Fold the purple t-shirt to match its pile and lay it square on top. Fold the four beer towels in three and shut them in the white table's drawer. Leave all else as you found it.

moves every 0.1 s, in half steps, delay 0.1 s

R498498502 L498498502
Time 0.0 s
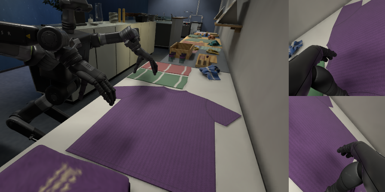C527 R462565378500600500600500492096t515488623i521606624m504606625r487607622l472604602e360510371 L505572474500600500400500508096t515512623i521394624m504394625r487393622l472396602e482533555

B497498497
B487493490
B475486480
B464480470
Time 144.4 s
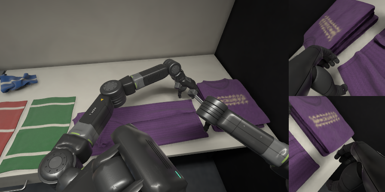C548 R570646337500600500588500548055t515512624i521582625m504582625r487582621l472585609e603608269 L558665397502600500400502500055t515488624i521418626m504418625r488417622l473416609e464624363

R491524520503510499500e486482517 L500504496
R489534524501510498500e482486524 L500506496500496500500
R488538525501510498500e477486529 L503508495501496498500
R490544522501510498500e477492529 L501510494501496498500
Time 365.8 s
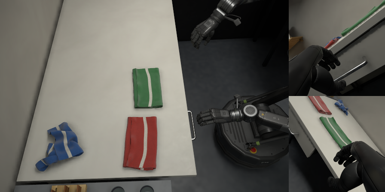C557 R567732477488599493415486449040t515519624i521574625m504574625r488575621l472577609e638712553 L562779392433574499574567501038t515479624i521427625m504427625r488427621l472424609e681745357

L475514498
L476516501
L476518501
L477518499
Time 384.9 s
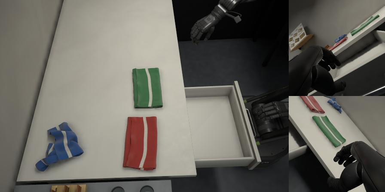C557 R566727481485599493411483458040t515519624i521574625m504574625r488575621l472577609e638711554 L629761389437578497577563504038t515480624i522427626m504427625r488426621l472424610e734713341

R486436555496534509500 L446476490500498496500
R488434560498536510500 L440474488500498496500
R490436561498536510500 L440476488500498496500
R492438562499536513500 L441476486500498496500
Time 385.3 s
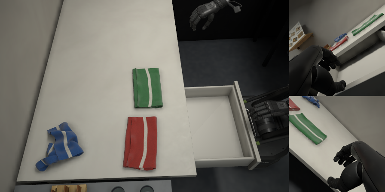C557 R563714493476597495405476481040t515519624i521574625m504574625r488575621l472577609e639708557 L618756387440580496579561505038t515480624i522427626m504427625r488426621l472424610e728718340

R494440562500534511500 L441478484502496496500
R496444563501534509500 L440480484502496496500e435522480
R496446563501532509500 L439480481501496498500
R497450564502532510500 L439480481499496497500
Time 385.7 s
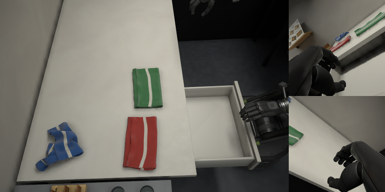C557 R562702507468595502405468505040t515519624i521574625m504574625r488575621l472577609e640703560 L606752383442581495581558507038t515480624i522427626m504427625r488426621l472424610e716724336

R497454566503530508500 L439482479499496497500
R498458568503530508500 L442480478501496498500
R500460569501528507500 L445480477501494498500
R505460571503526508500 L446478478501494498500e443506487
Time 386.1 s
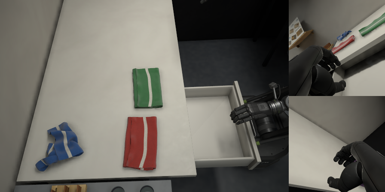C557 R561692521464593510411462525040t515519624i521574625m504574625r488575621l472577609e641699563 L594748379443582493582557510038t515480624i522427626m504427625r488426621l472424610e703727334

R507460577504526506500e521474524 L449476477501494498500
R510462580504526506500e526470526 L454472475501494498500
R513464583503526508500 L454470475500494500500
R517464585503524508500 L453470472498494499500
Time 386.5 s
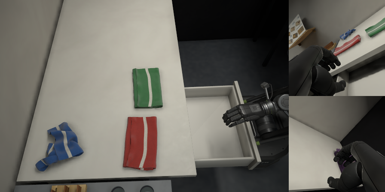C557 R563684538462590519419457540040t515519624i521574625m504574625r488575621l472577609e645694568 L584743374445583491582556514038t515480624i522427626m504427625r488426621l472424610e692728331

R519464586504524506500 L454466470500494500500
R522466587505524504500 L454464470500494500500
R524466588507524505500 L453464468501494498500
R527466587506522507500 L454460466501494498500
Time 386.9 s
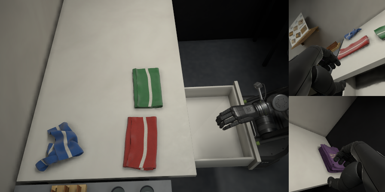C557 R567677557462588528429453552040t515519624i521574625m504574625r488575621l472577609e653688573 L574736368446583489581556517038t515480624i522427626m504427625r488426621l472424610e683727329

R529468588504522506500e559454524 L456458465500494500500
R531470587505522504500e564446524 L459458464500494500500
R534470585505522504500e568432519 L461458464500494500500
R535472582505522504500e575408513 L463458463500492500500
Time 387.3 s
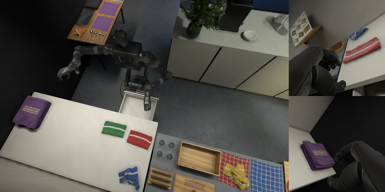C569 R281819426454586475425448459040t515519624i521574625m504574625r488575621l472577609e304827515 L486876359498584445502555584038t515480624i522427626m504427625r488426621l472424610e548872455

R431470556497522506500e515386576 L529454457500492500500
R435476557499522506500e521404563 L530458463500492500500
R437472561500522504500e523428549 L532452465500492500500
R443480558500522504500e520448537 L531456471500492500500
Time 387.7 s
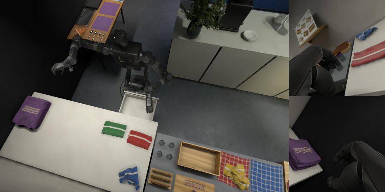C569 R266813438448583482421445472040t515519624i521574625m504574625r488575621l472577609e306807530 L492867351501584445498555584038t515480624i522427626m504427625r488426621l472424610e547868447

R445480556500522504500 L535456476500492500500
R449482557500522504500 L537458480500490500500
R455484555500522502500 L538458484500490500500
R464486554500524502500 L538456488500490500500
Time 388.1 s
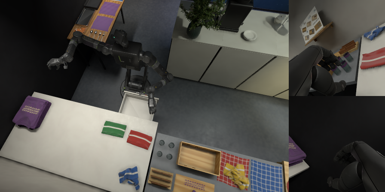C569 R254810451444582490419443485040t515519624i521574625m504574625r488575621l472577609e310798537 L500858346505584446492555583038t515480624i522427626m504427625r488426621l472424610e548863443

R468488553500524500500 L540454488498490500500e514472487
R471488557500524500500 L542452489498490500500
R473488563500524500500 L544450489498488500500
R476488570502522500500 L542450489498488500500
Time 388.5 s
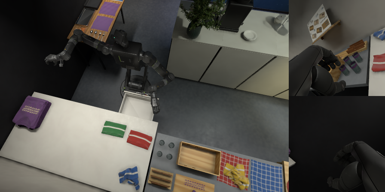C569 R247808463443582499418443499040t515519624i521574625m504574625r488575621l472577609e312795540 L508848344509583445486555582038t515480624i522427626m504427625r488426621l472424610e551858440

R477490574502522500500 L544450487498488500500
R479492580500524500500 L544452487500488500500
R482490583500524500500 L544452489500488500500
R484490587500522500500 L544452489498488500500
